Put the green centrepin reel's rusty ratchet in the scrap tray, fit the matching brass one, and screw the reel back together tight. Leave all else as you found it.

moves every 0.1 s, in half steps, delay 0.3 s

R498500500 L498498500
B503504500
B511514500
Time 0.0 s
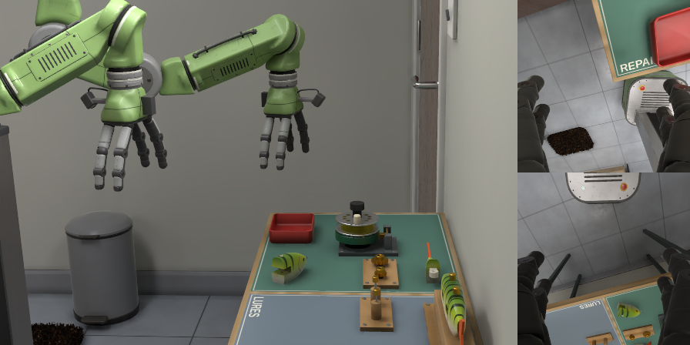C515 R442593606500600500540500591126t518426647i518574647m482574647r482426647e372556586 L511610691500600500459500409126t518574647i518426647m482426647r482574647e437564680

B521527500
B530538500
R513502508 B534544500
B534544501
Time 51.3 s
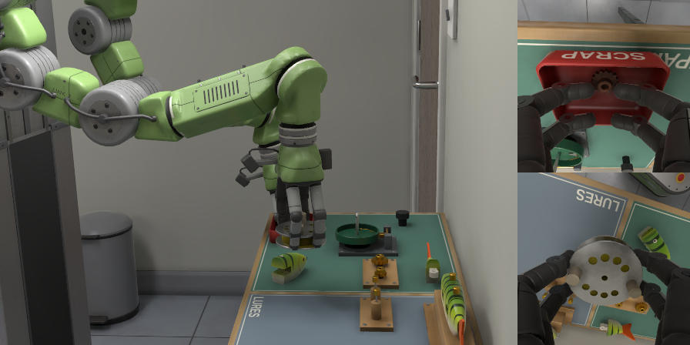C515 R513613573500600500482500598058t519463646i518537646m482539646r482463646e439564590 L515638652525597497512500599018t519517630i518483630m482484630r482516630e433578693

L510430487500498500500t500501500i500499500m500498500r500502500
L533440461500492500500
L555466434502488500500
L573484413502484500500
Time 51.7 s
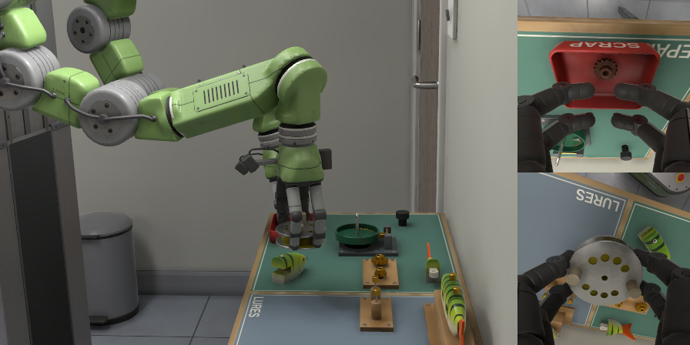C515 R513613573500600500482500598058t519463646i518537646m482539646r482463646e439564591 L516629651525597497512500599018t519517630i518483630m482483630r482516630e434577693

L581492402500482500500
L583496400498482500500
L581498400498482500500
L581498400498482498500
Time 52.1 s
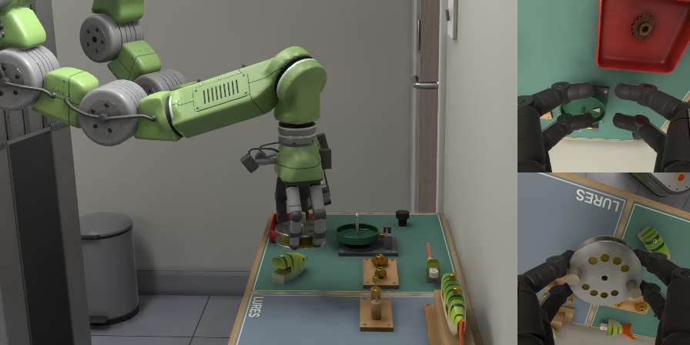C515 R513613573500600500482500598058t519463646i518537646m482539646r482463646e439564591 L527623637525597500502499600019t519518630i518482630m482482630r482518630e447574683

L581498402498482498500
L573508413498484498500
L558518430498488498500
L533526459
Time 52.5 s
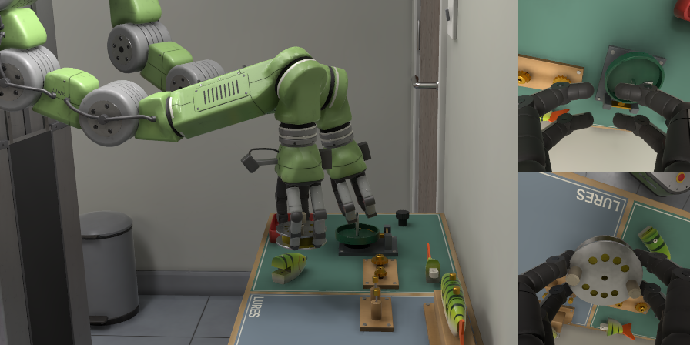C515 R513613573500600500482500598058t519463646i518537646m482539646r482463646e439564591 L547623614524597504488499599019t519518630i518482630m482482630r482518630e472564661

L515526482498498498500
L502520498
hold
L497500504498500500500
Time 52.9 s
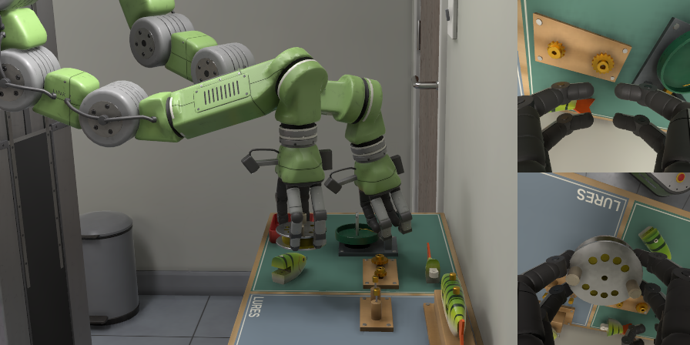C515 R514613573500600500482500598058t519463646i518537646m482539646r482463646e439564591 L555627604524597506482499598019t519518630i518482630m482482630r482518630e481557652

hold
L498500502
hold
hold
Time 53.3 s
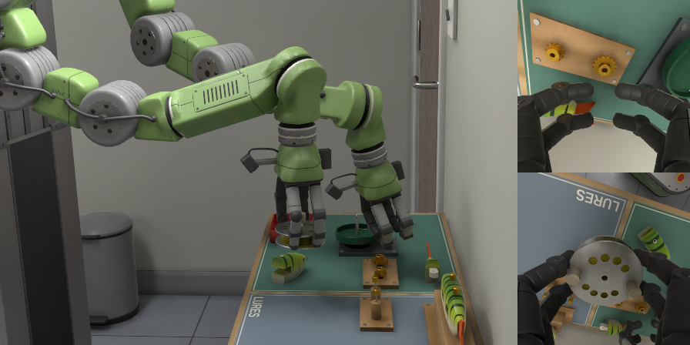C515 R513613573500600500482500598058t519463646i518537646m482539646r482463646e439564591 L555628604524597505482500598019t519518630i518482630m482482630r482518630e482557651

Re502488498 L495508503500494500500e505484495
L493518503500488500500e507486493
L493528503500486500500
L493536503500488500500t500497500i500502500m500502500r500497500
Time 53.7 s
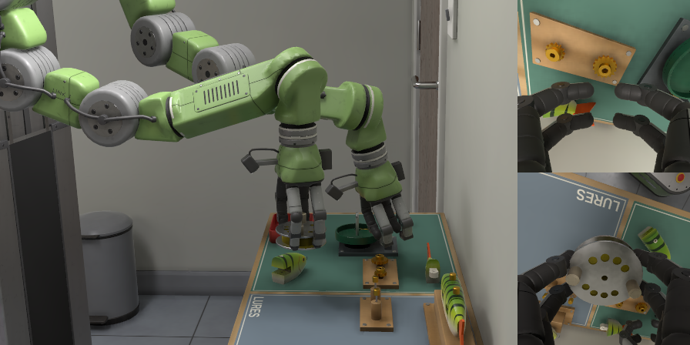C515 R513613573500600500482500598058t519463646i518537646m482539646r482463646e439563591 L555629604524597505481500598019t519518630i518482630m482482630r482518630e482557651

L498528502t500495500i500505500m500505500r500495500
L498516502498496500500t500495500
Li500505500m500505500r500495500
L497500504t500502500i500500501m500505500r500495500
